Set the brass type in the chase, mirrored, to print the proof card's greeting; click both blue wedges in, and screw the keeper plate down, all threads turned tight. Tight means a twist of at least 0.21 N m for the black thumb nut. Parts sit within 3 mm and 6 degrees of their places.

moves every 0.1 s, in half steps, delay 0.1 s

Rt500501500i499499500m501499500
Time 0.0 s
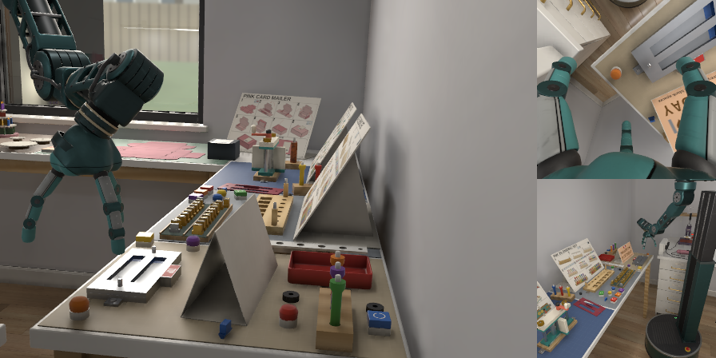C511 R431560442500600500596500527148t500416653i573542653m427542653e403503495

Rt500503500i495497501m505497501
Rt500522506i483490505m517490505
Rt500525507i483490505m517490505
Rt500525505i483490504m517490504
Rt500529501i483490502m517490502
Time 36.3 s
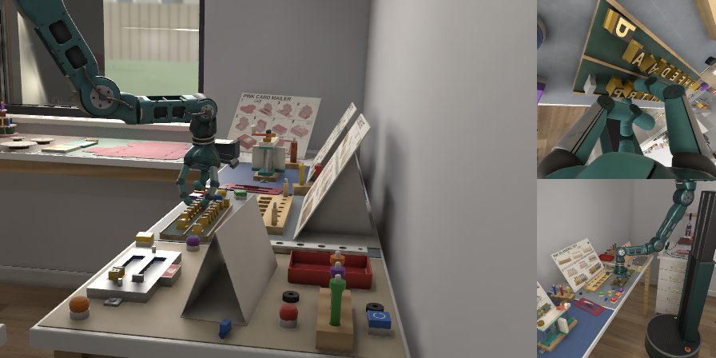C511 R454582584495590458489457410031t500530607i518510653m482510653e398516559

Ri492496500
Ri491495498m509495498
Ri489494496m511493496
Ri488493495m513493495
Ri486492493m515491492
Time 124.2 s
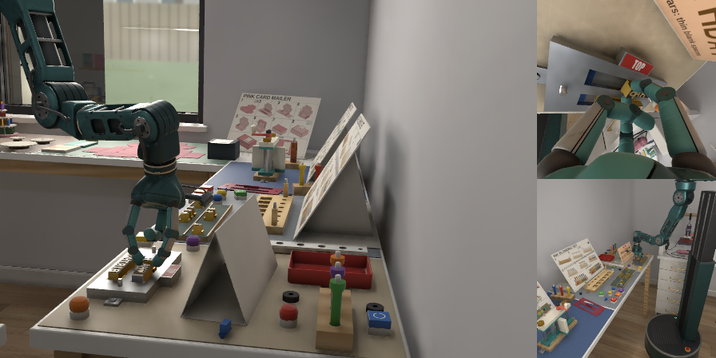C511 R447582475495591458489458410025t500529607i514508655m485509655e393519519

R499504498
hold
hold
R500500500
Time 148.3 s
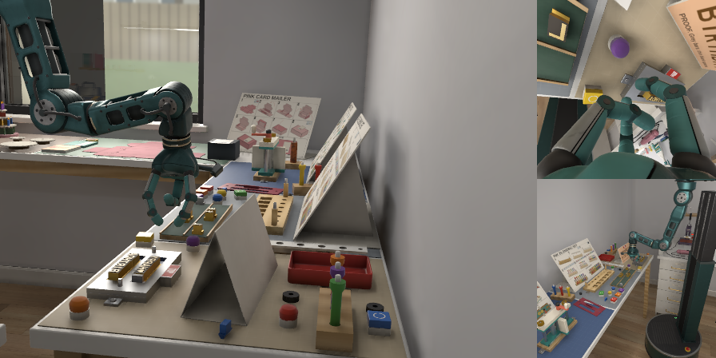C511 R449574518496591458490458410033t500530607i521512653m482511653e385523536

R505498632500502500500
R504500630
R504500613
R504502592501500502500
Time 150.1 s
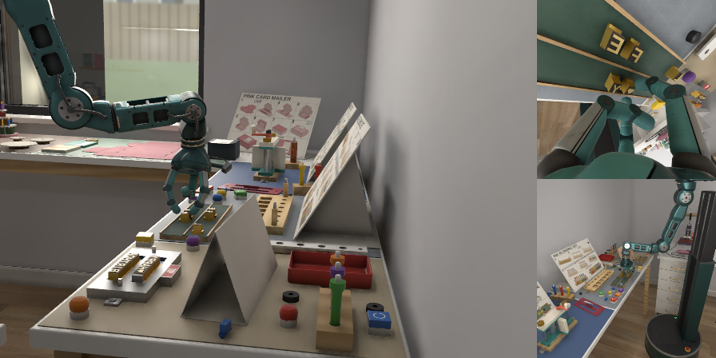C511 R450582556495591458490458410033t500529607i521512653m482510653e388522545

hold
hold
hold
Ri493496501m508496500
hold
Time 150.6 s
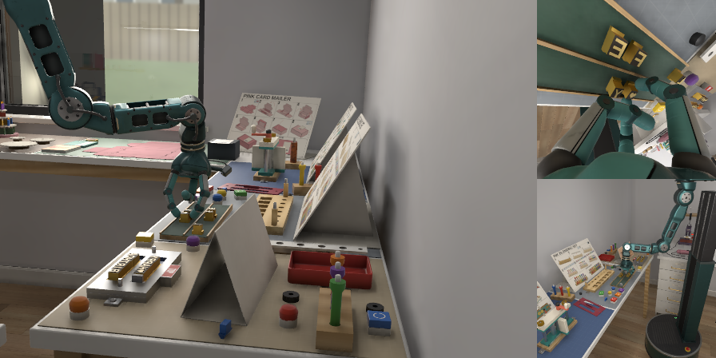C511 R450583557495591458489458410033t500530607i521512653m482510653e388522545

Ri492495500m508495499
Ri490494498m510494498
Ri488493496m512493496
Rm513492494
Rm515492492
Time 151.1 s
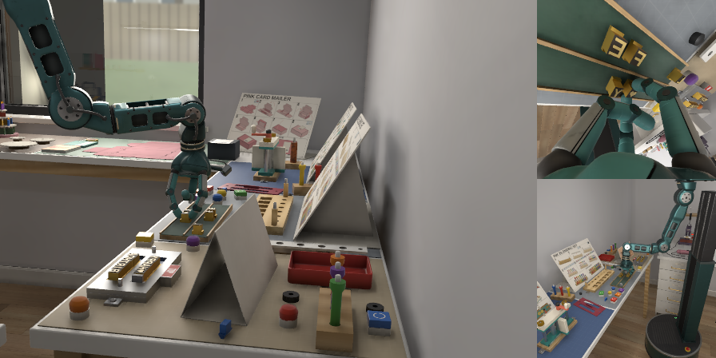C511 R450582557495591458489458410026t500530607i516509655m486508655e388522545

hold
hold
R501488496
R499474487
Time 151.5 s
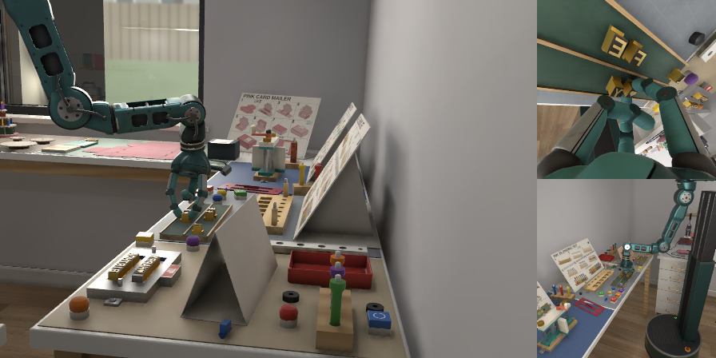C511 R450582556495591458489458410025t500529607i517510656m487507654e388522545

R499464456
R496462422
R496466387500498500500
R495474366
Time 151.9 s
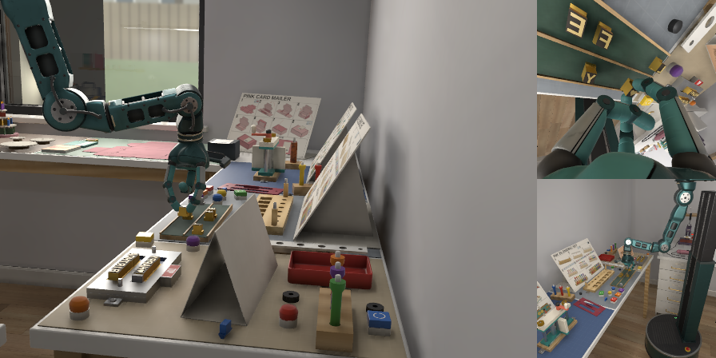C511 R450574542496591459490459410025t500530607i517510656m488507654e386523541

R494486353
R495494351
R497502352498498499500
R496506356
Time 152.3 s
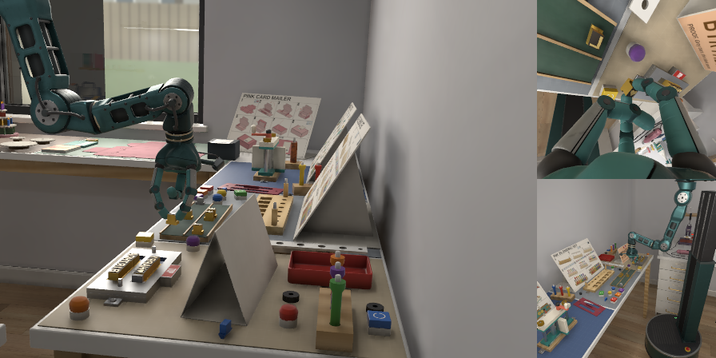C511 R449572512497591459490459409025t500530607i517510656m488507654e385523533

R497510368
R496512385
R497518418
R499522450
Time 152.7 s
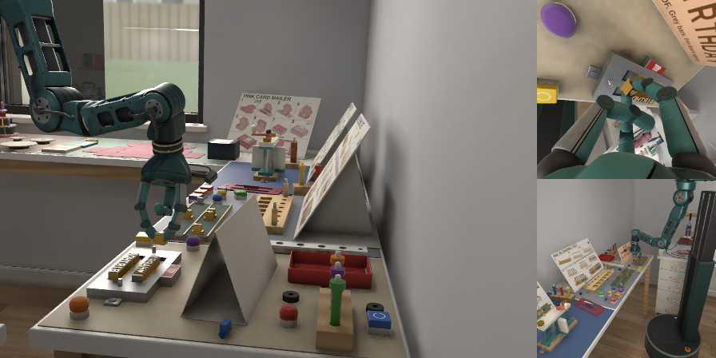C511 R448575489497591459490459409025t500530607i517510656m488507654e389521525

R500522477
R500518492
R500510500500498500500
R499504502
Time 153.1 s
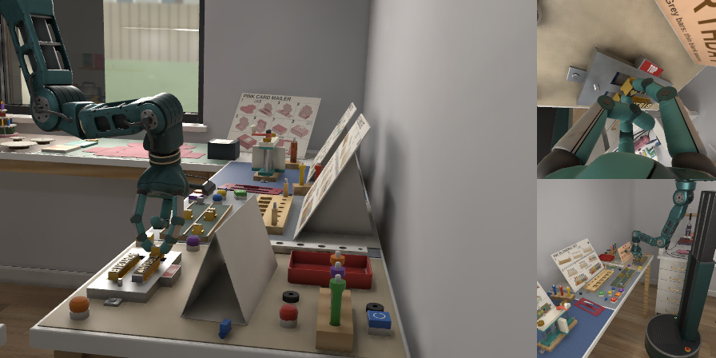C511 R448579486497591459491459409025t500530607i517510656m488507654e390521524

hold
hold
hold
R498502499499490496500
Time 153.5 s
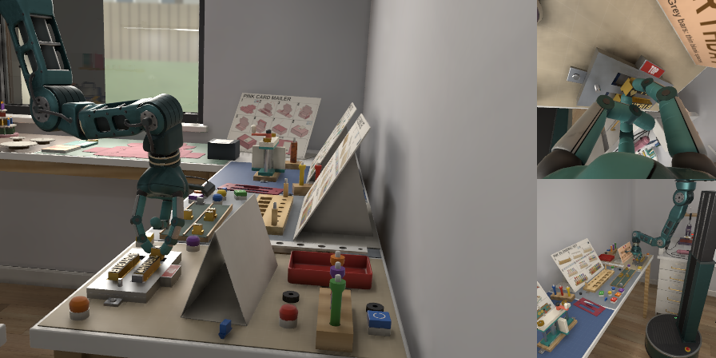C511 R448579486497591459491459409025t500530607i517510656m488507654e389521524

R496506499500480492500
R494508498500484494500
R496506499
R500506500
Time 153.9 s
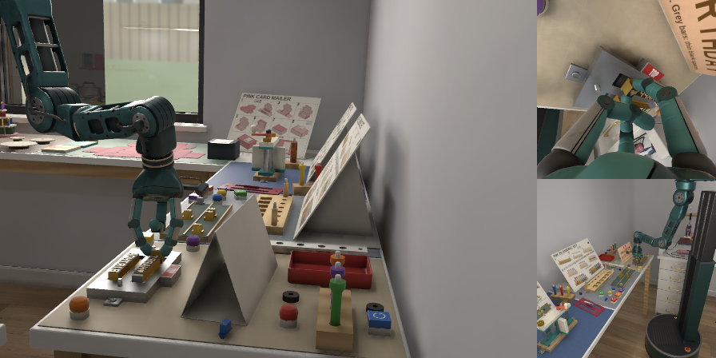C511 R447580485505591459498459409025t500530607i517510656m488507654e387522525

R502508501
R502508499
R501508498
R499504498
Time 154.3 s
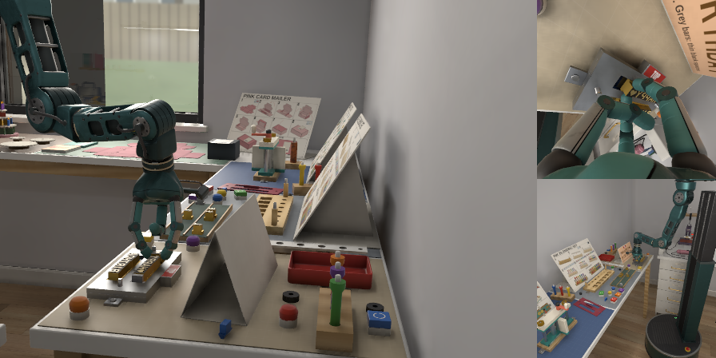C511 R448582485504591459498459409025t500529607i517510656m488507654e387522525

R499502498
R499502498
hold
R500500500
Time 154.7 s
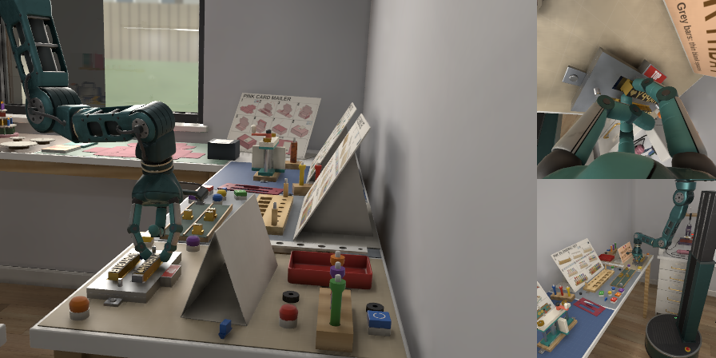C511 R447583485504591459498459409025t500530607i517510656m488507654e387522525

hold
Ri502501500m494504500
Ri504502500m493504499
Ri505503500m493504499
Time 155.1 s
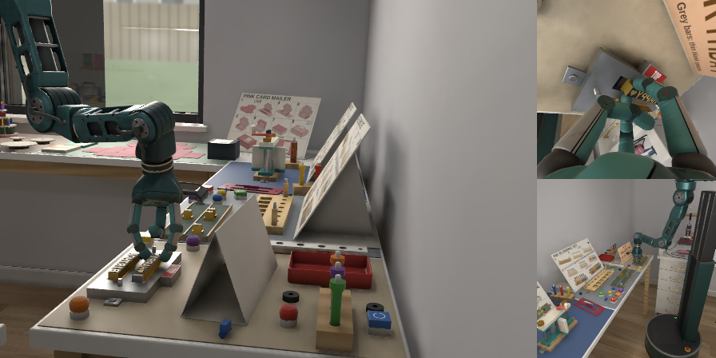C511 R447583485504591459498459409029t500530607i519511656m485509654e387522525

Rm494504500
Ri501500500m498501501
Ri498499500m500500502
Ri497498500m504498502
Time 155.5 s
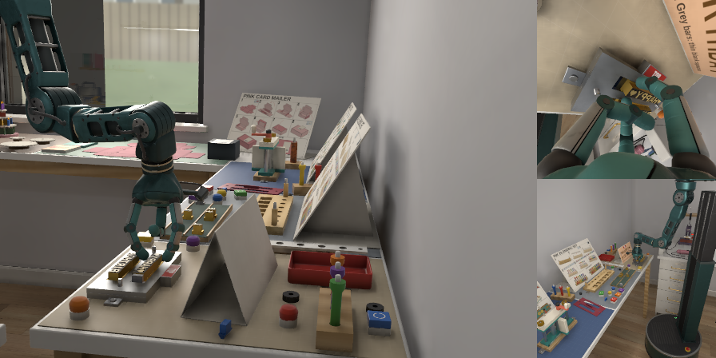C511 R447583485504591459498459409034t500530607i521512656m481511654e387522525

Rm507496501
hold
Ri500500499m501500499
Rm495503499
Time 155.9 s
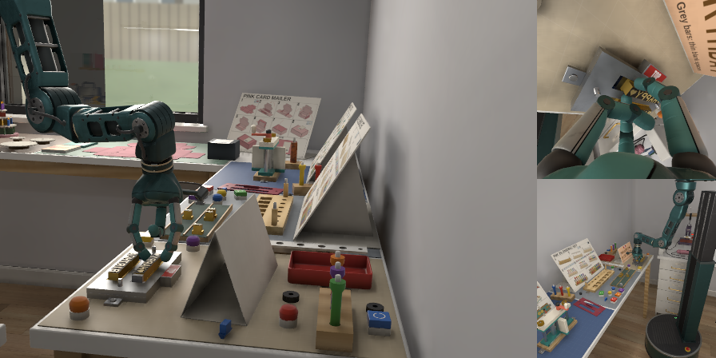C511 R447582485504591459498459409029t500530607i519511656m486508655e387522525

Ri501500498m493504499
Rm494503499
Ri500500497m496502498
Ri499499498m496502498
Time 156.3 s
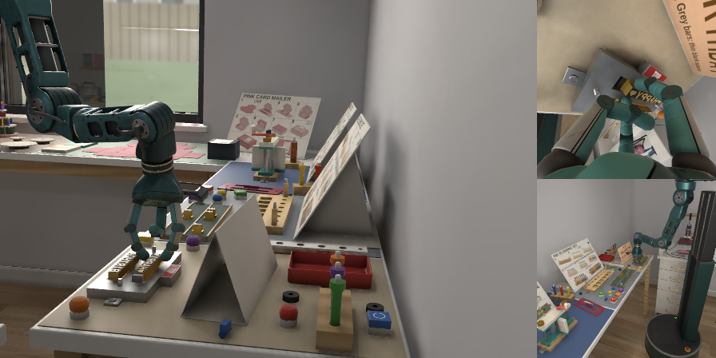C511 R447583485504591459498459409032t500530607i520511654m481511653e387522525

Rm496502498
Rm497502499
Rm499501501
Rm502499503
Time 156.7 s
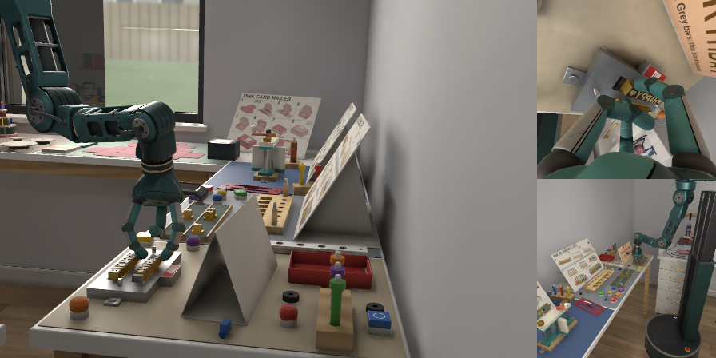C511 R447583485504591459498459409033t500530607i519511653m480512650e387522525

Rm507496501
Rm507496501
Rm505497501
Rm499501501
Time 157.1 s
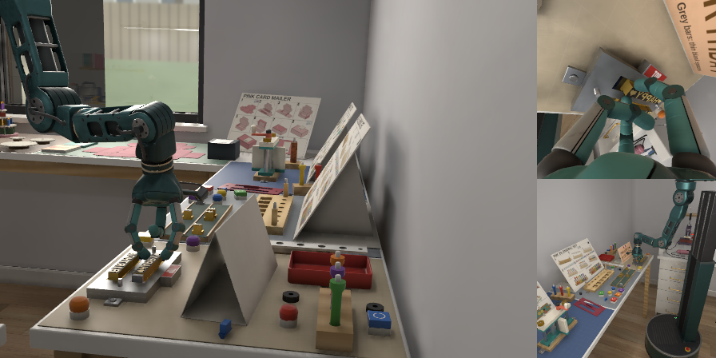C511 R447583485504591459498459409029t500530607i519511653m486508653e387522525

Rm496502500
Ri499499499m495503499
hold
R500496500m498501500
R499482502
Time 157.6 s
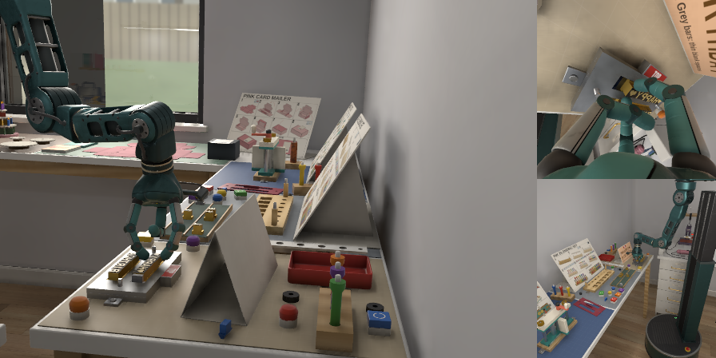C511 R447583485504591459498459409031t500530607i519511652m482511652e387522525

R501466513
R503464542500502500500i500500501
R504470576
R507480612499504502500
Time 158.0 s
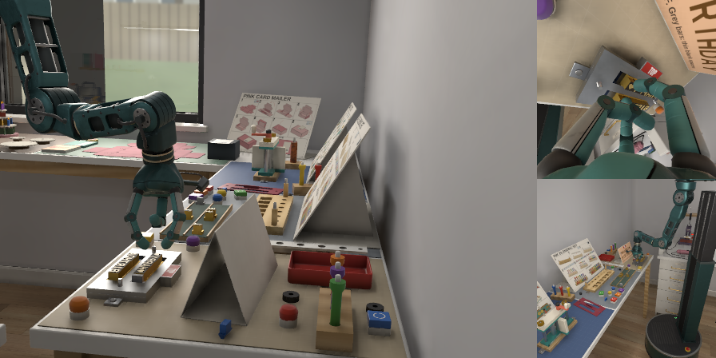C511 R448576490504591459497459409032t500530607i518511652m481511653e385522528

R507488633501506502500
R508492645501506502500
R510494646502506501500
R509496648500506500500
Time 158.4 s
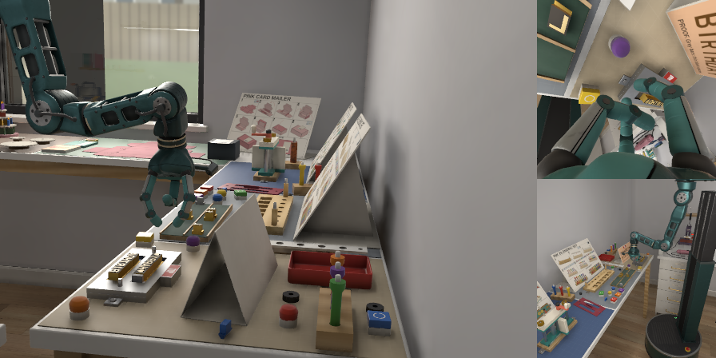C511 R449574518501591458495458409032t500530607i518511653m481511653e383524536

R508496645501506502500
R508496645501506502500
R510496646501506502500
R511498648502506501500
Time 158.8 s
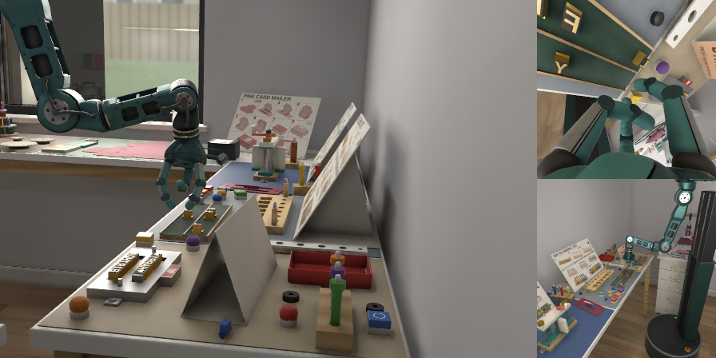C511 R451573548498590457491458410032t500530607i518511653m481511653e387522544

R512500646502506501500
R511504644502506501500
R509506641502506501500
R509506627502506501500
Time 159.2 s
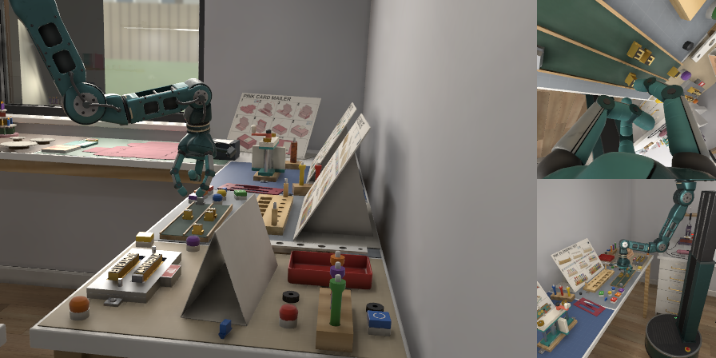C511 R453573577496590457488457410032t500529607i518511653m481511653e396517557

R508508608502504501500
R506512576502504501500
R505516549
R502520521
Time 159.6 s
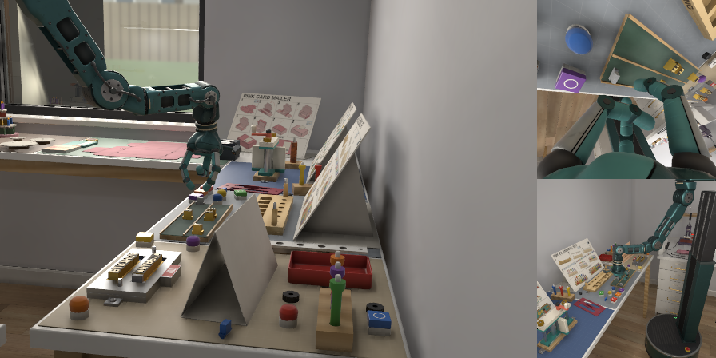C511 R454575597493590457485457411032t500530607i518511653m481511653e403510567

R500518506
R501512498502500501500
hold
hold
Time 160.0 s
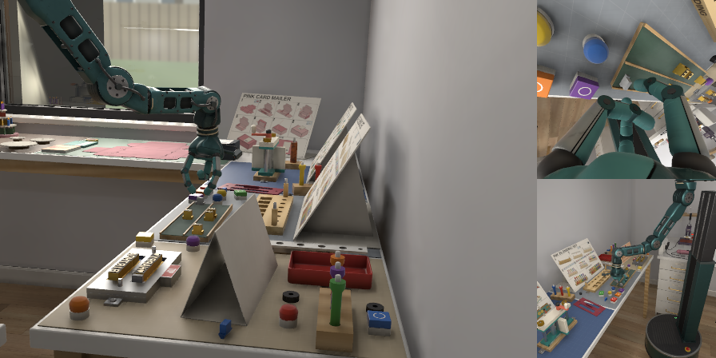C511 R454578599493590458485457411032t500530607i518511653m481511653e403510568

hold
hold
R500510500
R502522499
R502524499
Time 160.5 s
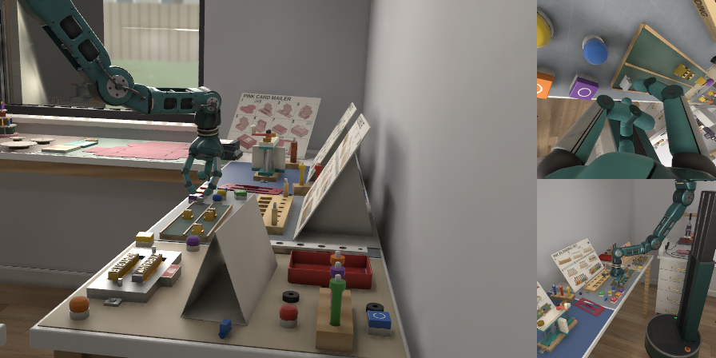C511 R454580599493590458485457411032t500530607i518511653m481511653e404509568

R500520500
R499514502
hold
R500500500
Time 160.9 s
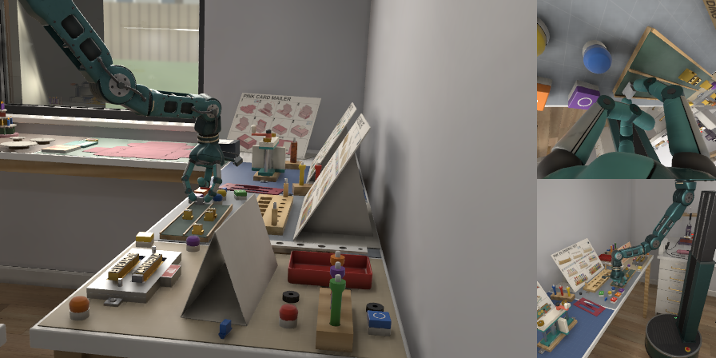C511 R454584599493590458485457411032t500530607i518511653m481511653e405509569

hold
Ri495497500m505497500
hold
hold
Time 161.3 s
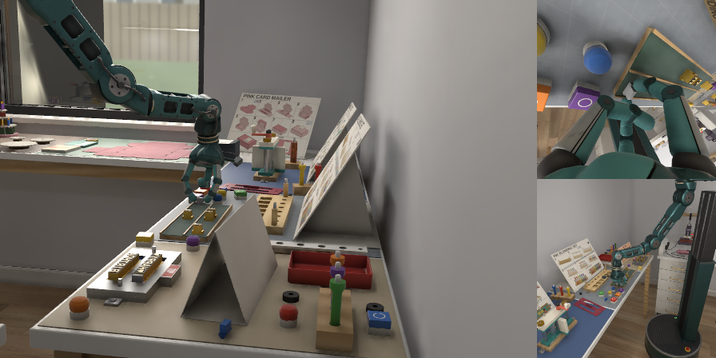C511 R454583599493591458485458411029t500529607i517510653m483510653e404509568

Ri497498499m504497499
Ri496497498m507496498
Ri494497497m509495497
Ri493496496m510494497
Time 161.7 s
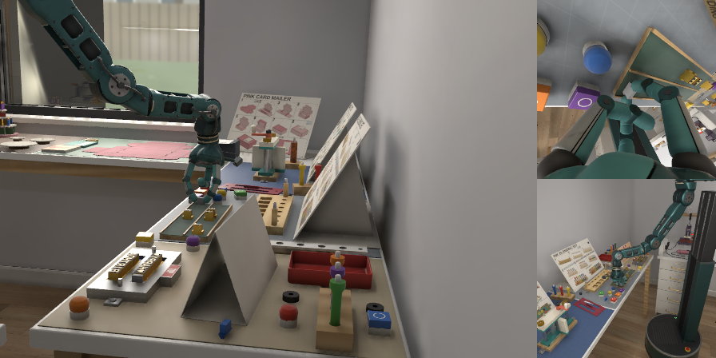C511 R454583599493591458485458411026t500530607i515509653m485509653e404509568

Ri492495495m511494495
Ri491495494m512493494
hold
hold
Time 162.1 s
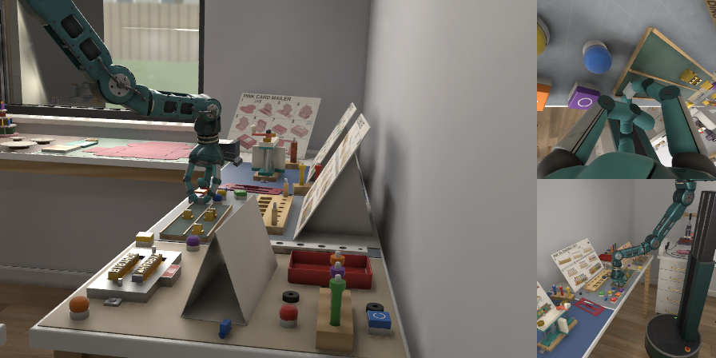C511 R454583599493591458485458411026t500530607i515509652m486508653e404509568

hold
R501486498
R501472490
R498464460
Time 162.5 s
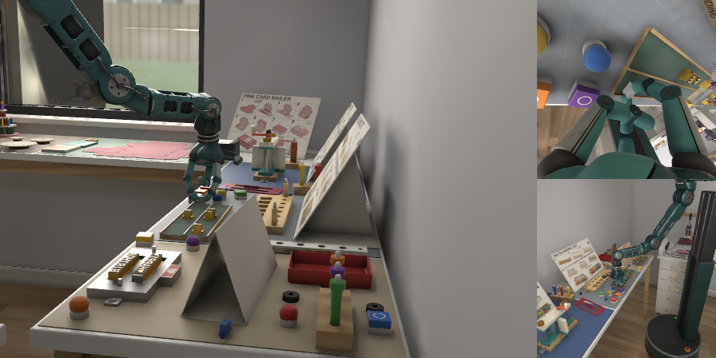C511 R454581598493591458485458411026t500530607i516509652m486508653e404510567

R495464426
R494466393500498500500
R494468372
R493478359
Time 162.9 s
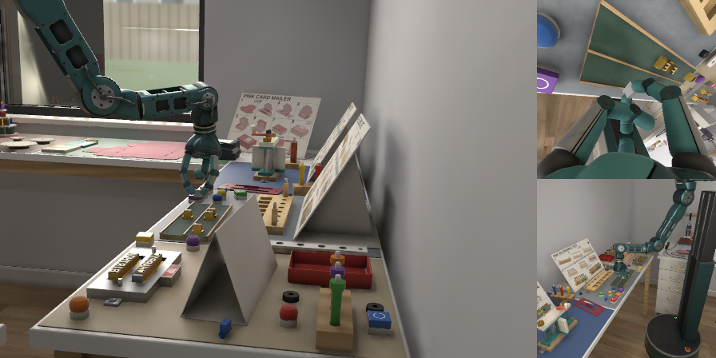C511 R453574579494591459486459410026t500530607i516509652m486508653e396517555

R493486357499498502500
R493494357
R493498357498498501500
R491502357
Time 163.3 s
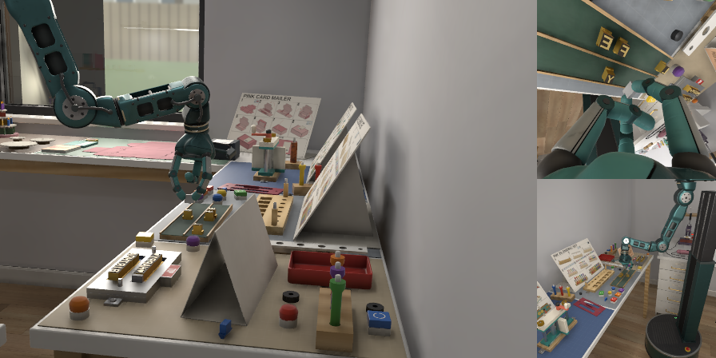C511 R452572550494591460487459410026t500530607i516509652m486508653e389522543

R493504357498498499500
R494506355498498499500
R494508355
R493508357498498501500
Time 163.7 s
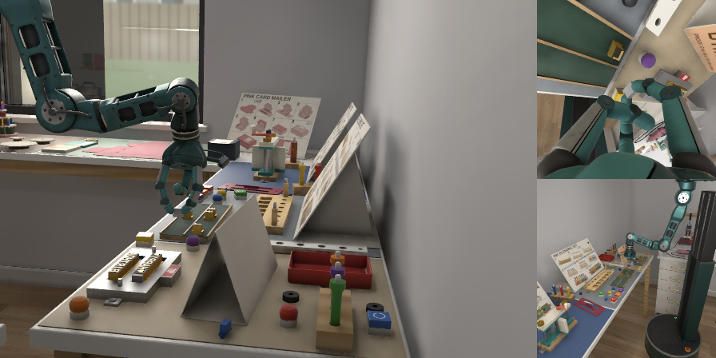C511 R450573521495591460488459409026t500530607i516509652m486508653e386523535

R494508362
R493510374498498499500
R494514393498498499500
R496520422
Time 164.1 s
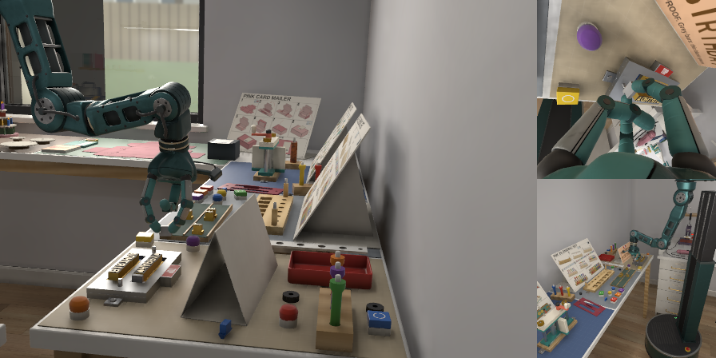C511 R449575495496591460489459409026t500529607i516509652m486508653e389521527

R499526452
R499526479
R500520494
hold
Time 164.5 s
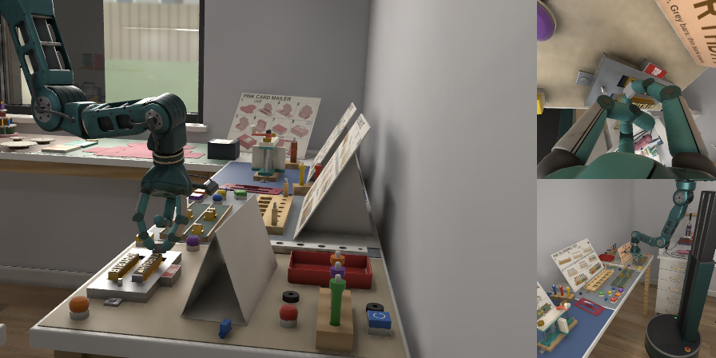C511 R449580488496591459490459409026t500530607i516509652m486508653e390521525

hold
R500500500
hold
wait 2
R502504501500496508500
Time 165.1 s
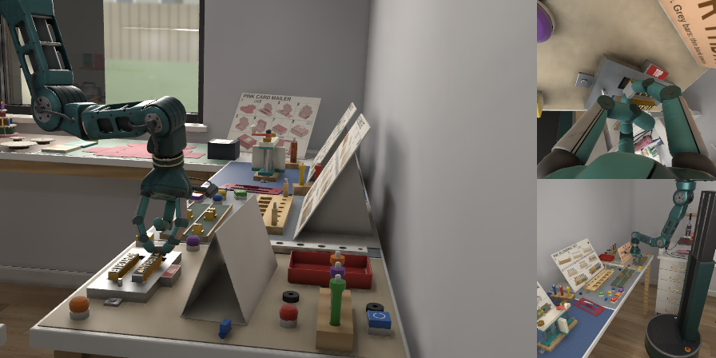C511 R449580488496591459489459410026t500530607i516509652m486508653e390521525

R502506501498494516500
R502508501499494512500
R501508498
R500508500
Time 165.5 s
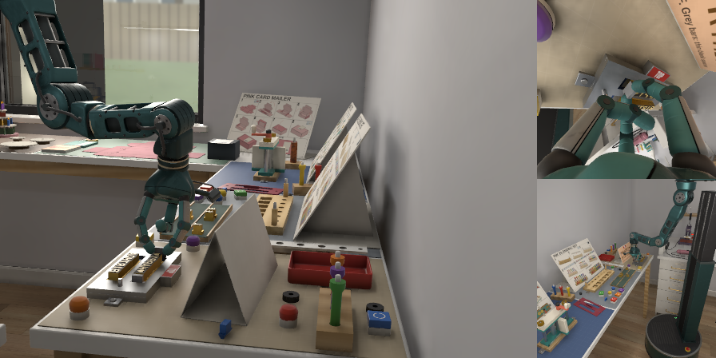C511 R449582488490590458496457410026t500529607i516509652m486508653e393519524

R500506500
R500504500
R501504498
hold
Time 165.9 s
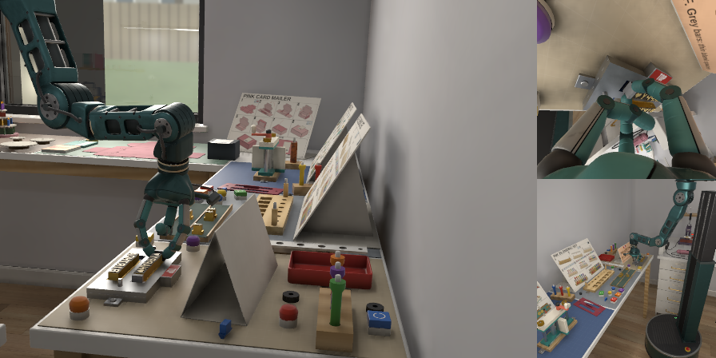C511 R449583488490590458496457410026t500530607i516509652m486508653e394519524

R501502496
hold
hold
R500500500
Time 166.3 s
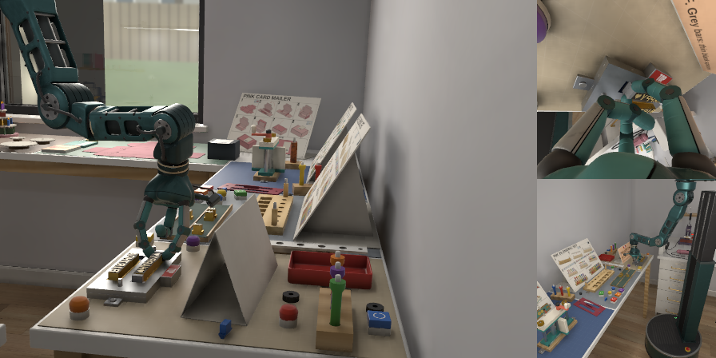C511 R449583488490590458496458410026t500530607i516509652m486508653e394519524

hold
Ri504503500m496502500
Ri507504500m493504500
Ri508504499m492505500
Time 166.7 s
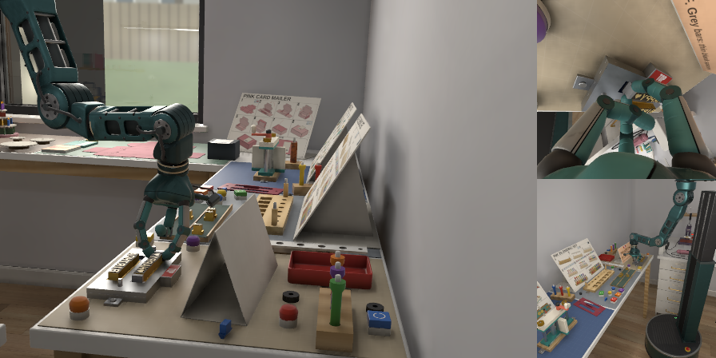C511 R449583488490590458496458410028t500530607i517510652m485509653e394519524

Ri505503500m493504500
Ri500500501m499500500
Ri497498501m502499500
Rm503498500
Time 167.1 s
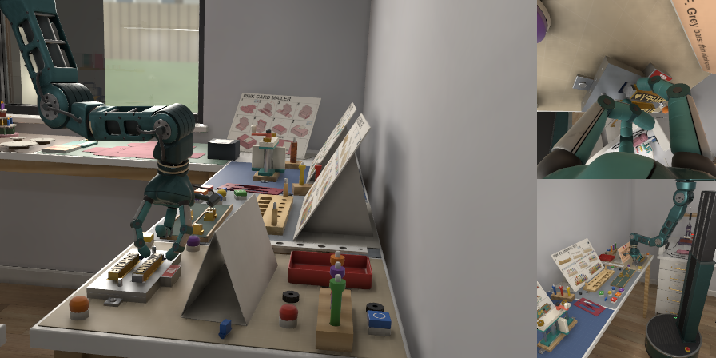C511 R449583488491590458496457410037t500530607i522513652m478512653e394519524

Ri497498500
hold
hold
R499484502
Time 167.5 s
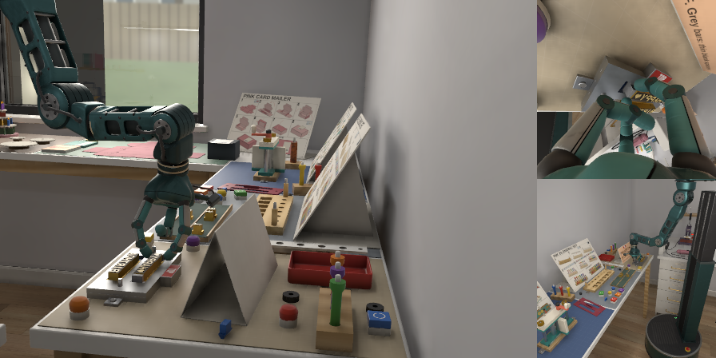C511 R449583488491590458496458410032t500530607i519511652m481511653e394519524

R500468508
R501462534
R501470565500502500500
R504480601499502498500
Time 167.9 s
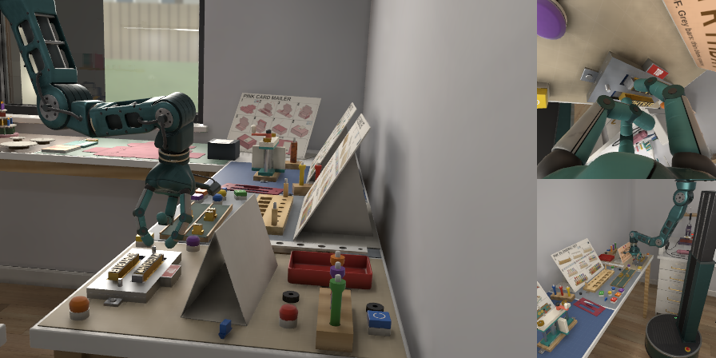C511 R449577494491590458495458410032t500530607i519511652m481511653e392520527

R504488623
R502492635501502496500
R504494636
R504496636501502496500
